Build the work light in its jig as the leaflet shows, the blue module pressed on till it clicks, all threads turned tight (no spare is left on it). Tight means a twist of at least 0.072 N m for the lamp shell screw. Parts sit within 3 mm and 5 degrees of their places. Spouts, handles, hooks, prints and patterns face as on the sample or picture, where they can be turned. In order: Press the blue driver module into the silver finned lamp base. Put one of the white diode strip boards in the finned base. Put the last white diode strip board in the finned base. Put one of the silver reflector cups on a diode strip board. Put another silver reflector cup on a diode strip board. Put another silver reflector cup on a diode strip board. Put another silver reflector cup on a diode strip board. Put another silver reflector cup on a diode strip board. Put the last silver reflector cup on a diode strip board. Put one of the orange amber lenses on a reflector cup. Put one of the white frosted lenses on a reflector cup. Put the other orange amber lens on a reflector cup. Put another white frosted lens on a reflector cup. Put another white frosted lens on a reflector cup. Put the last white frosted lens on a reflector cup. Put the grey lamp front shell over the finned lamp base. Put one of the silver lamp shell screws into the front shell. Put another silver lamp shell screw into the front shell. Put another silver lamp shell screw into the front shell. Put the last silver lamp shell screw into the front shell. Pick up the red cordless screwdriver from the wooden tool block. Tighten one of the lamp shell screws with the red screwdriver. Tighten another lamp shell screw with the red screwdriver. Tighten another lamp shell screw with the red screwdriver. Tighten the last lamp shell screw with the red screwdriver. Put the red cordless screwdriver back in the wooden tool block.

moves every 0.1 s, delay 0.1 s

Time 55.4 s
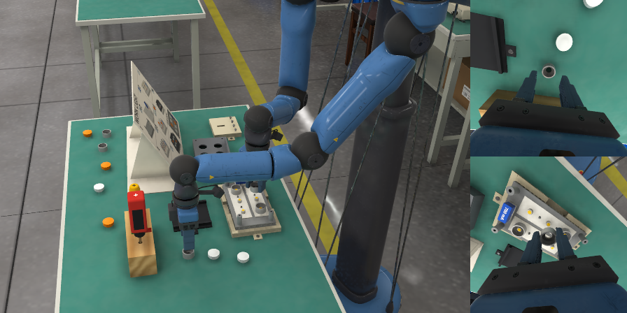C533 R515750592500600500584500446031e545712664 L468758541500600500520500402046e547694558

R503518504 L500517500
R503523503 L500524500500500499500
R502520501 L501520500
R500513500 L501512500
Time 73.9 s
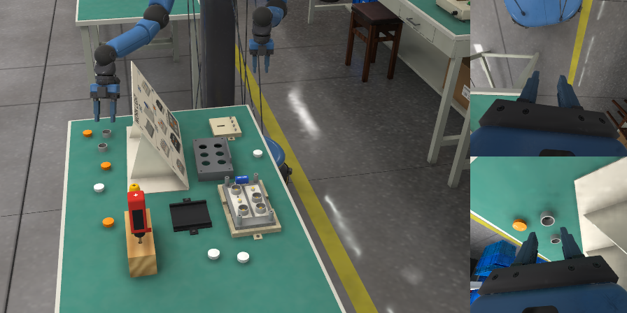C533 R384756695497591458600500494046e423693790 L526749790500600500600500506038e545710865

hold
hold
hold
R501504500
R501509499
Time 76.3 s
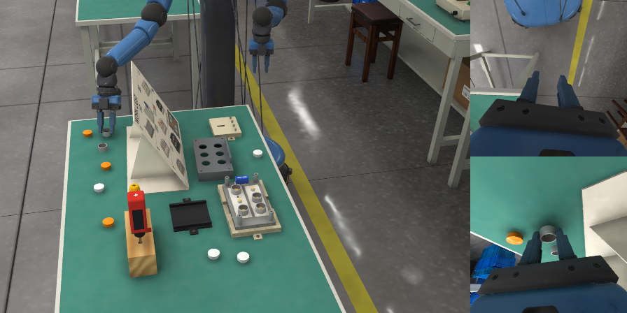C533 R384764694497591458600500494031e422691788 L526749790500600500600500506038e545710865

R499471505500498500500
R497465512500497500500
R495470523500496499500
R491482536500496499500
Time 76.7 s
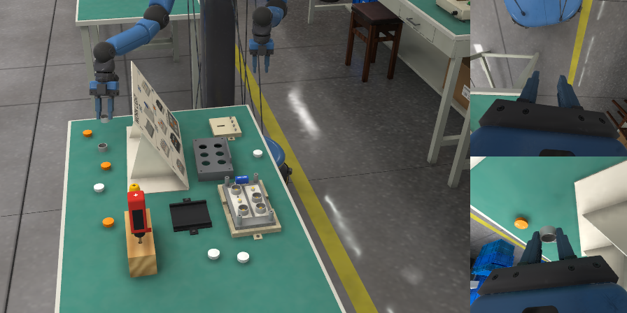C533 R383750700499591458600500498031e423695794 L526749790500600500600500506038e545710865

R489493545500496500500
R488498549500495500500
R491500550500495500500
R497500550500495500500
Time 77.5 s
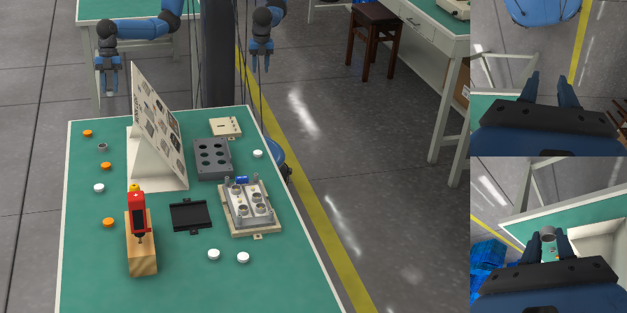C533 R387746738504591458599501512031e435709823 L526749790500600500600500506038e545710865

R553490508500494499500
R555491503500494500500
R555491500500495500500
R555490499500495499500
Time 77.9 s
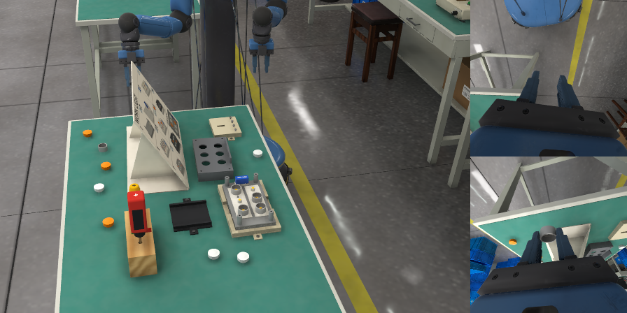C533 R411741740507591458598501520031e444711831 L526749790500600500600500506038e545710865

R554490497500495499500
R553491492500495499500
R551493484500494499500
R545495473500494499500
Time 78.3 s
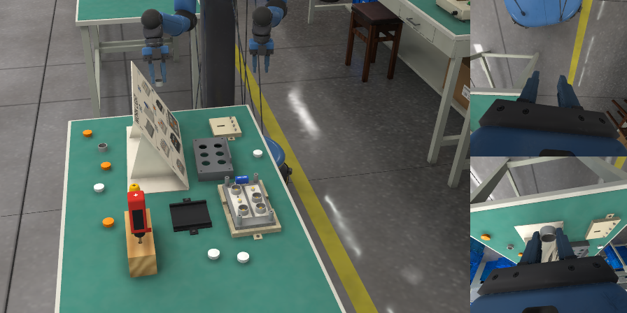C533 R434737737511591459596501527031e447711833 L526749790500600500600500506038e545710865

R537497462500495499500
R526499453500495500500
R517501448500495500500
R511502446499495500500
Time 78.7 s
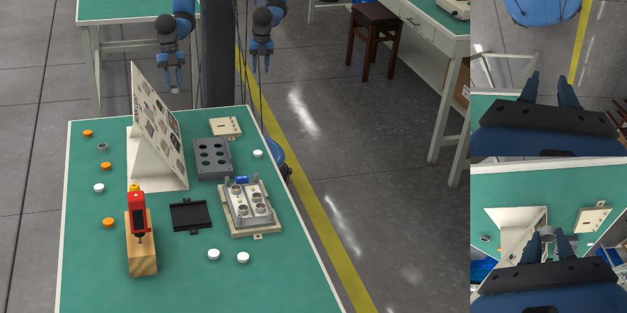C533 R447737718514591461594500535031e446709816 L526749790500600500600500506038e545710865

R507503446499495500500
R505503446499495500500
R504502447500495500500
R504502449500495500500
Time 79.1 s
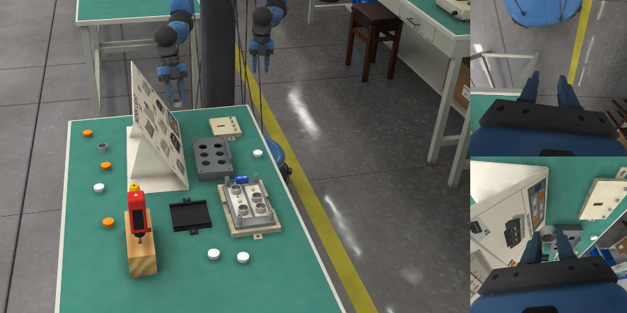C533 R450738694518591462591500542031e445700795 L526749790500600500600500506038e545710865

R503502456499496500500
R502502467499498500500
R501501478
R500499488
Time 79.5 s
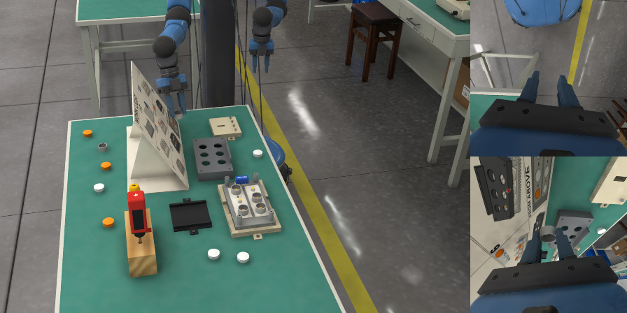C533 R452740679519591463589500546031e445690781 L526749790500600500600500506038e545710865

R500499495
R500499498500499500500
hold
R499500500
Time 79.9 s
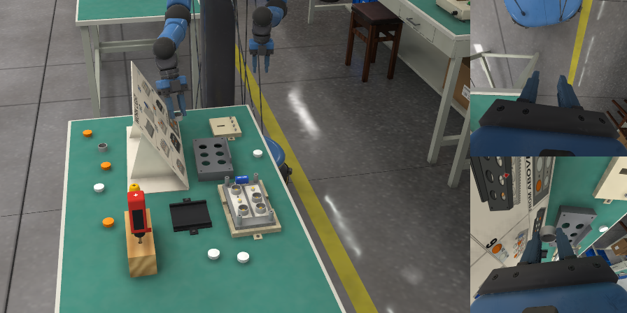C533 R452739677519591462589500546031e445689779 L526749790500600500600500506038e545710865

hold
hold
hold
B501501500
B503503499
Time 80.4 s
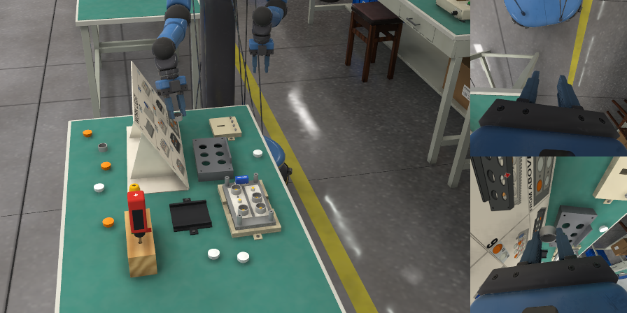C533 R452739677519591463589500546031e445689779 L526749790500600500600500506038e545710865

B506505497
B508508495
B510510495
B512512494
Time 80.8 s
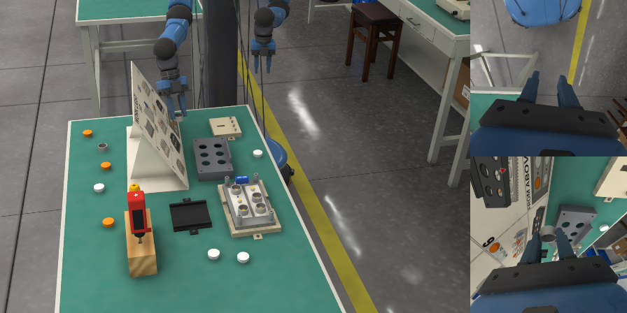C533 R453739676519591462589500545031e448689778 L529749787500600500600500505038e549710862

B514514493
B516516491
B518518490
B520519489
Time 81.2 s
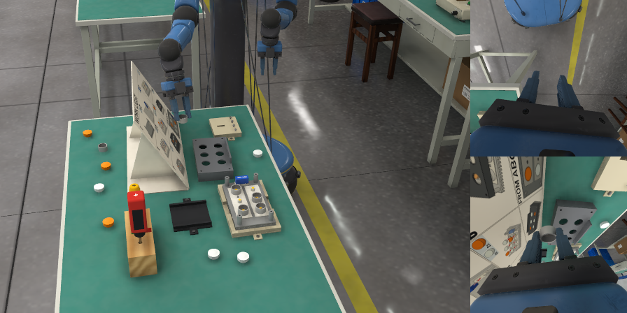C533 R457739673518591462590500543031e455689775 L536749783500600500600500503038e558710857

B522521489
B525523488
B526525487
B527527486
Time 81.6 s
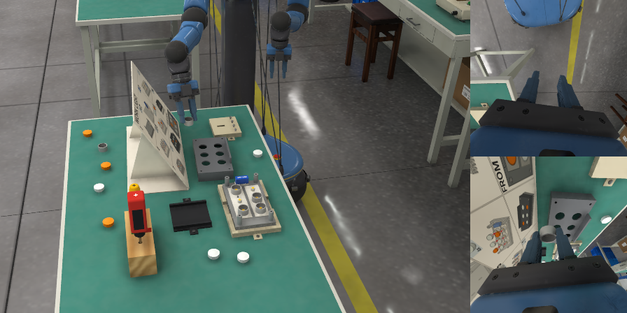C533 R463739668517591461592500539031e464689770 L546749775500600500600500499038e570710848

B529528485
B531529484
B532530483
B533532483
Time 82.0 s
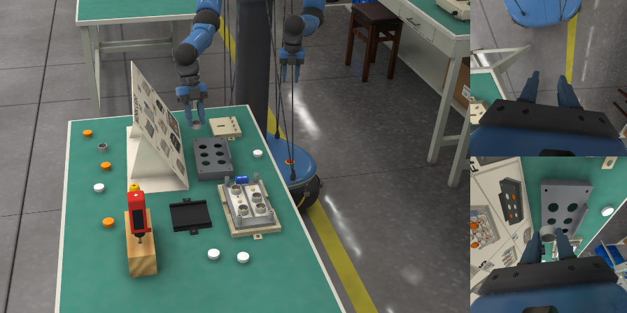C533 R470739662515591460594500535031e476689764 L558749765500600500600500494038e586710837

B534533482
B535534482
B536534481
B537535481
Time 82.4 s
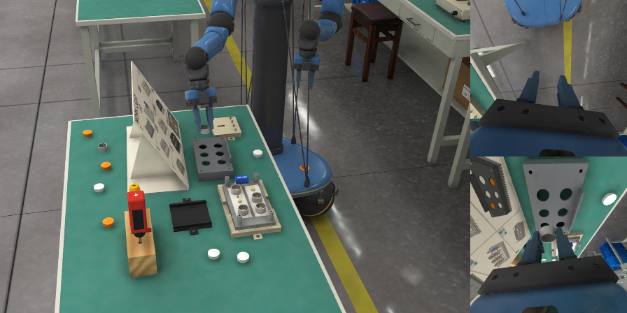C533 R477739655512591460596500529031e489689756 L571749752500600500599500488038e603710823

B537536481
B538536481
B538536480
B539536480
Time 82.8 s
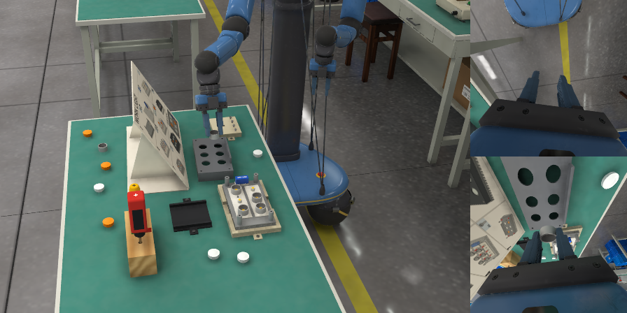C533 R485739646510591459597500524031e503689747 L584749738500600500598500482038e621710806

B538537480
B538537480
B538537480
B538536480
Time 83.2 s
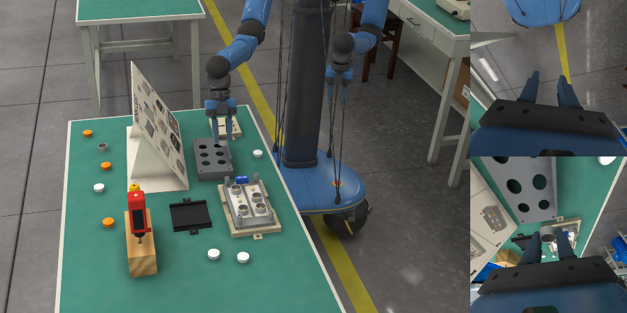C533 R492739637507591458598500517031e517689736 L597749722500600500597500476038e638710788

B538535481
B537535481
B536535481
B535534482
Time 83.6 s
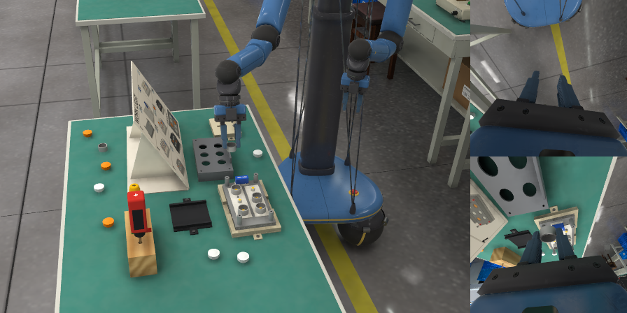C533 R498740628505591458599500512031e529689726 L608749706500600500595500470038e653710770

B534533483
B533532483
B532531483
B531529484
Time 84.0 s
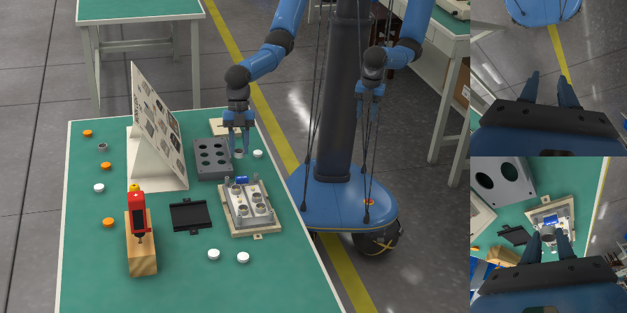C533 R504739620502591458600500506031e540689715 L618749692500600500594500465038e665710753

B529528485
B528527486
B526525486
B524523487
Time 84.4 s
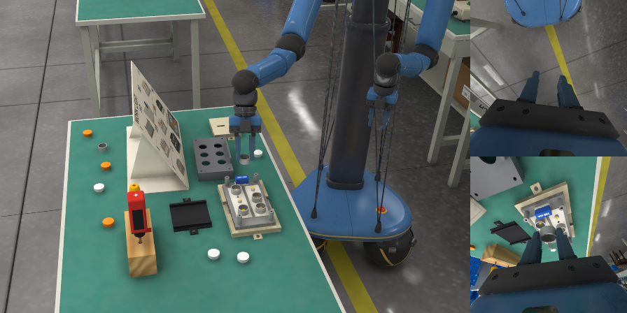C533 R508739612501591458600500502031e548689706 L625749679500600500592500461038e675710738

B522522488
B521520489
B519518490
B516516492
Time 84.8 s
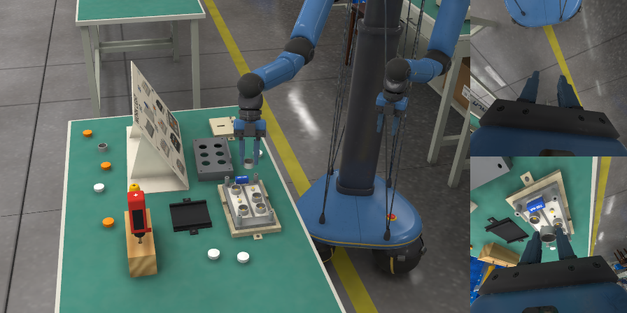C533 R511739606499591458600500498031e554689699 L630749669500600500591500458038e682710727

B514514493
B512512494
B510510494
B508508495
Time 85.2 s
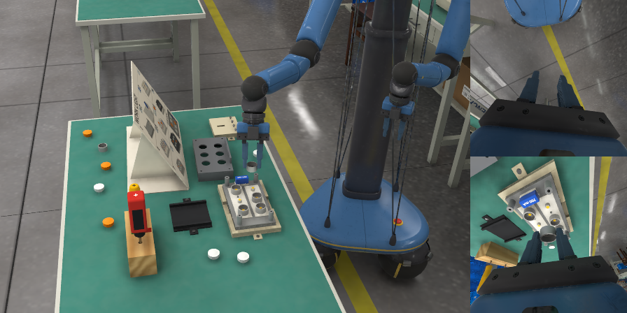C533 R513739603498591458600500496031e557689695 L633749664500600500590500456038e686710720

B506506497
B504503499
hold
hold
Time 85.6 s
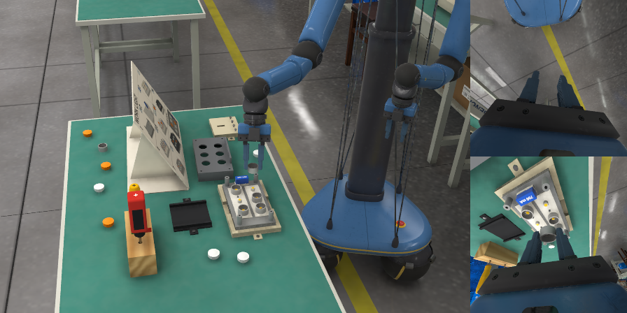C533 R513739602498591458600500496031e558689693 L634749661500600500590500456038e688710717

hold
R500501501
R501504500
R502510500500501500500
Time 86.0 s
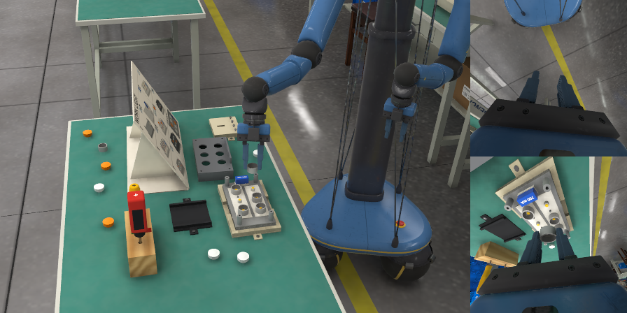C533 R513740602498591458600500496031e558689693 L634749662500600500590500456038e688710718

R502515500
R501516501
R501514501500501500500
R501509501
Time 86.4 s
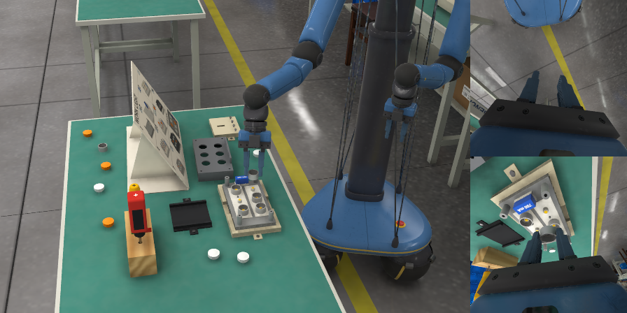C533 R514747602498591458600500494031e559689694 L634749662500600500590500456038e688710717

R501504500
hold
hold
hold
hold
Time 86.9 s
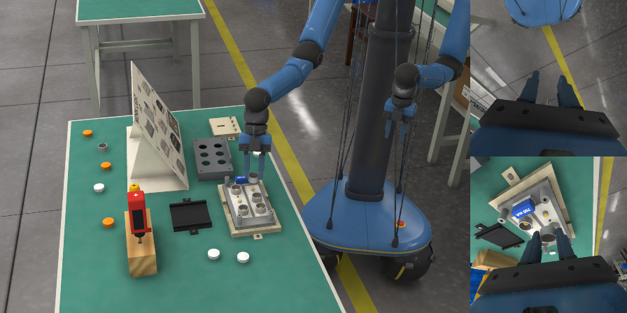C533 R514748602497591458600500494031e559689694 L634749662500600500590500456038e688710717

hold
R500504503
R500510505
R500518505499500500500
R499524504
R499521503
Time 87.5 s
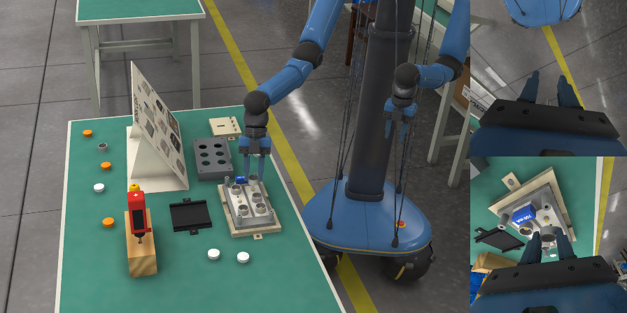C533 R514754604498590457600500494031e559690695 L634749662500600500590500456038e688710717

R500513501500500500510
R500506500500500500507
R500501500
hold
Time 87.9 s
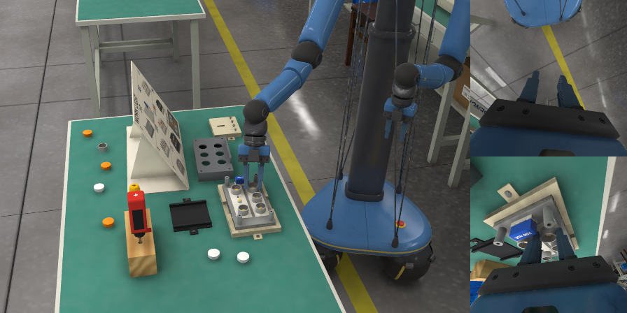C533 R514760604498590457600500494035e559690694 L634749662500600500590500456038e688710717

R500498500
R500492500 L500500498499499500500
R501485501 L501500495498497501500
R503482505501501500500 L502499490496494502500
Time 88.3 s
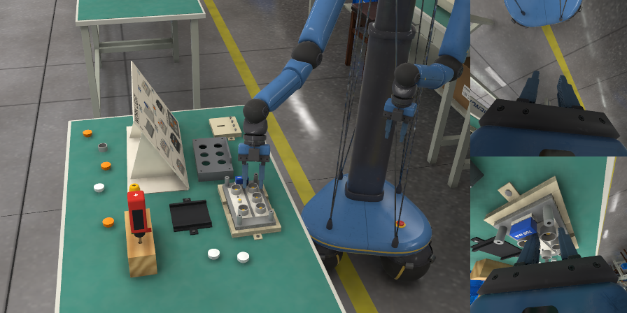C533 R514757604498590457600500494038e559690695 L634749661500600499590500457038e688710718

R506484510503503500508 L502499486494491503508
R508487515505507499500 L503499484492489503500
R510491519508511499500 L504500481491488503500
R512495521509513498500 L504500479490486503500
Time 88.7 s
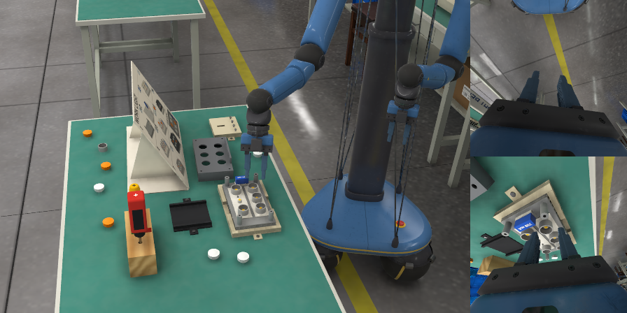C533 R516751609495593463599500486039e563695699 L635749655497599489595500470041e689711718

R513497522509513497500 L504499478489485502500
R514498523510513497500 L504499477489485501500
R515498524511514497500 L504499478489486501500
R515499525510514496500 L504498480489487501500
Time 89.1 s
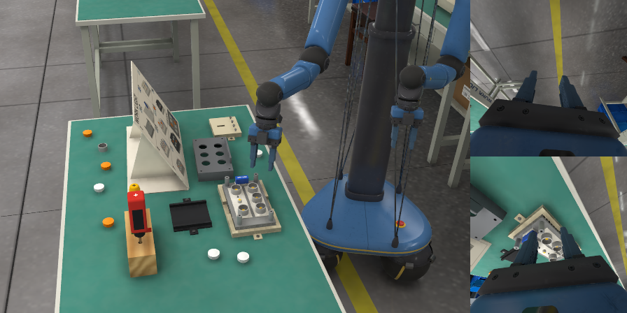C533 R522749620492597478594500466046e568698701 L637749645498596472600500493046e690711719

R515500525509514495500 L505498482490487500500
R515500524509513495500 L504499485492490500500
R514500522508512495500 L503499488495493500500
R511500516506510496500 L502499493497496500500
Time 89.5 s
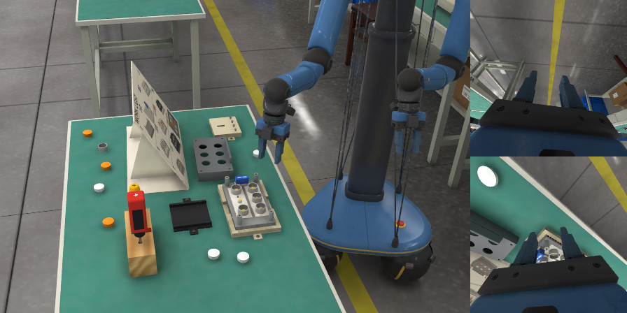C533 R529749631496600493585500447046e570700704 L639749637504592460600500510046e689711718

R508500512505507497500 L501500496498498500500
R506500508503504498500
R503500504
R501500502
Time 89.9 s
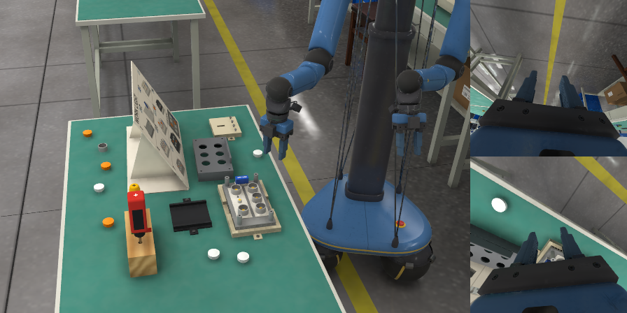C533 R532749635500600499579500439046e571700705 L639749635505591458599500513046e689710718

R500499501500500499500
hold
hold
hold
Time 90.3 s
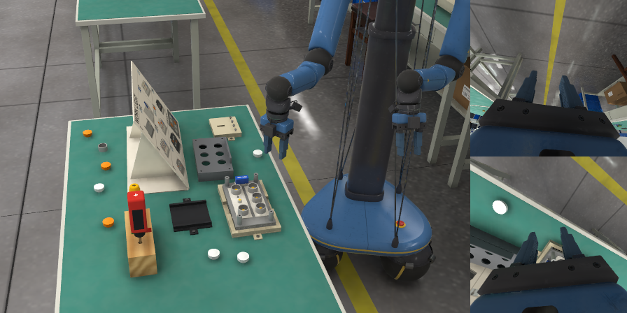C533 R532749636500600499579499439046e570700705 L639748635505591458599500513046e689710718

B498498500
B495495500
B491491500
B486487501
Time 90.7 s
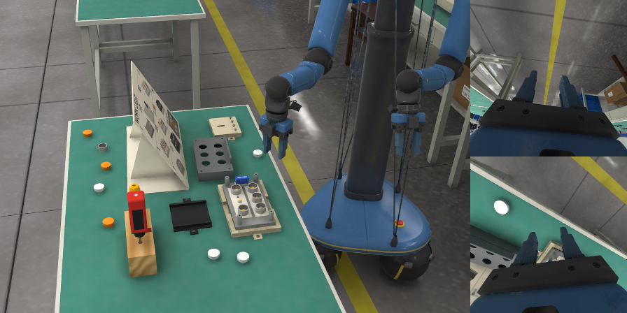C533 R531749637500600500579500439046e569700707 L638749637505591458599500513046e687710720

R499500502500500500500 B482483501
B479479501
B477477500
B474474501
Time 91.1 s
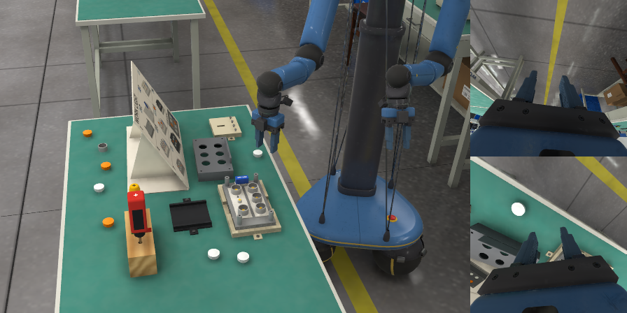C533 R523749648500600500579500439046e561700717 L630749648505591458599500513046e680710731

B471472501
B468469501
B467468501
B466466501
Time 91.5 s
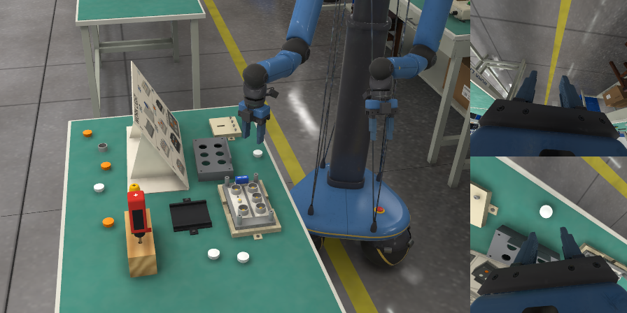C533 R512749663500600500580500439046e550700733 L619749663505591458599500513046e668710746

B464465501
B463464502
B463464502
B463464501
